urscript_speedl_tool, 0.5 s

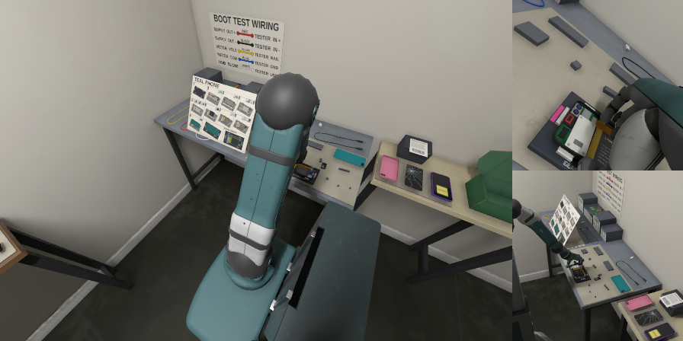R 173 651 576, -7 100 6, 54 -1 84, 32, tips 16 14 108, 17 78 108, 6 44 67. Base. Head -59 50. Camera 1540, 0 77 64, 100 0 0

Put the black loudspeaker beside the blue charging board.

speedl(in_tool([-0.026, -0.020, -0.021, 0.00, -0.04, 0.01]), a=5)
rq_move(174)
set_thumb([0.000, 0.000, 0.000])
set_index([-0.002, 0.001, 0.000])
set_middle([0.000, 0.000, 0.008])
set_base([0.000, 0.000, 0.000])
set_head([0.00, 0.00])
